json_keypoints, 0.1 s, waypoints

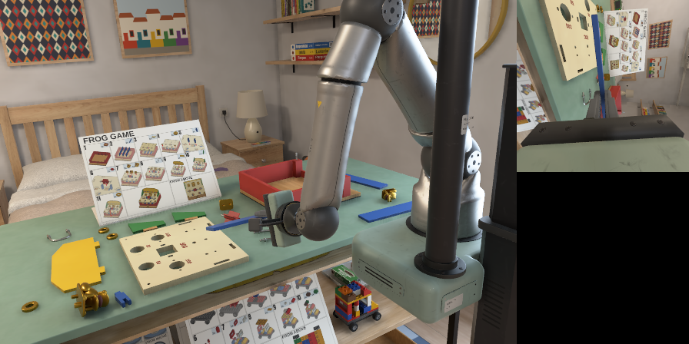R 246 360 131, 95 3 -32, 32 -2 95, 7. Base. Camera -510 736 502, 86 -43 -29, -46 -88 -7
{"arm": {"points": [132.3, 356.1, 169.4, 241.8, 360.2, 118.7, 250.3, 359.6, 144.3]}, "base": [0.0, 0.0, 0.000]}

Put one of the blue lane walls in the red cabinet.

{"arm": {"points": [167.5, 341.5, 216.1, 272.0, 347.2, 156.5, 280.4, 346.5, 174.6]}}
